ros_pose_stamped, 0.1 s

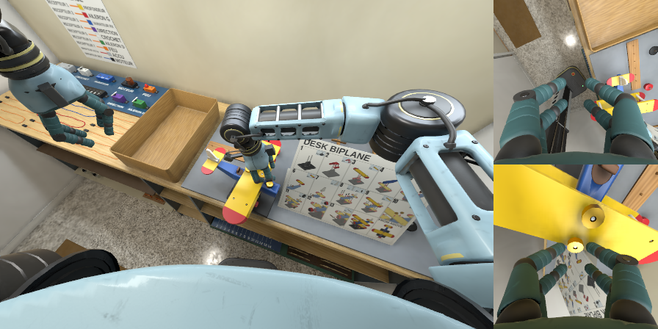R 406 -34 214, 2 -39 -92, 100 3 0, 28, tips 18 -22 131, 19 22 131, -19 22 131, -19 -21 131. L 359 357 416, 0 0 -100, 80 -60 0, 26, tips 19 21 131, 19 -21 131, -19 -21 131, -19 21 131. Base. Head 5 57. Camera 123 9 693, 54 4 -84, 8 -100 0
right_pose: {position: {x: 0.4058, y: -0.0338, z: 0.2143}, orientation: {x: 0.683, y: 0.704, z: -0.136, w: 0.143}}
right_gripper: {position: 0.0283}
right_thumb: {thumb_x: 0.0182, thumb_y: -0.0223, thumb_z: 0.1307}
right_index: {index_x: 0.0186, index_y: 0.0222, index_z: 0.1313}
right_middle: {middle_x: -0.0186, middle_y: 0.0218, middle_z: 0.1309}
right_ring: {ring_x: -0.0186, ring_y: -0.0214, ring_z: 0.1305}
left_pose: {position: {x: 0.3586, y: 0.3573, z: 0.4157}, orientation: {x: -0.895, y: -0.445, z: 0.001, w: 0.000}}
left_gripper: {position: 0.0262}
left_thumb: {thumb_x: 0.0186, thumb_y: 0.0210, thumb_z: 0.1306}
left_index: {index_x: 0.0186, index_y: -0.0215, index_z: 0.1310}
left_middle: {middle_x: -0.0186, middle_y: -0.0207, middle_z: 0.1310}
left_ring: {ring_x: -0.0186, ring_y: 0.0205, ring_z: 0.1307}
base: {forward: 0.0000, left: 0.0000, turn_left: 0.000}
head: {pan: 0.080, tilt: 0.998}

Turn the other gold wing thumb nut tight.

right_pose: {position: {x: 0.4134, y: -0.0313, z: 0.2145}, orientation: {x: 0.443, y: 0.874, z: -0.089, w: 0.178}}
right_gripper: {position: 0.0280}
right_thumb: {thumb_x: 0.0182, thumb_y: -0.0227, thumb_z: 0.1308}
right_index: {index_x: 0.0186, index_y: 0.0220, index_z: 0.1309}
right_middle: {middle_x: -0.0186, middle_y: 0.0212, middle_z: 0.1310}
right_ring: {ring_x: -0.0186, ring_y: -0.0214, ring_z: 0.1304}
left_pose: {position: {x: 0.3588, y: 0.3572, z: 0.4160}, orientation: {x: -0.895, y: -0.445, z: 0.001, w: 0.000}}
left_gripper: {position: 0.0264}
left_thumb: {thumb_x: 0.0186, thumb_y: 0.0218, thumb_z: 0.1306}
left_index: {index_x: 0.0186, index_y: -0.0212, index_z: 0.1309}
left_middle: {middle_x: -0.0186, middle_y: -0.0209, middle_z: 0.1310}
left_ring: {ring_x: -0.0186, ring_y: 0.0201, ring_z: 0.1305}
base: {forward: 0.0000, left: -0.0001, turn_left: 0.000}
